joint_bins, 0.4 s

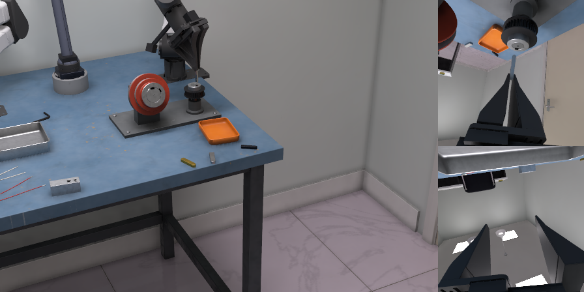R joints -46 -75 169 16 30 -20, 273 -318 117, 95 27 -17, -28 96 -5, 75. L joints 25 -25 127 45 122 39, 322 251 141, 65 28 -71, -40 92 0, 5. Camera 1924 -452 867, -79 38 -48, 44 90 -1

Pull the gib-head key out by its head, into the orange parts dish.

128 128 128 128 128 128 255 128 128 120 138 128 128 10
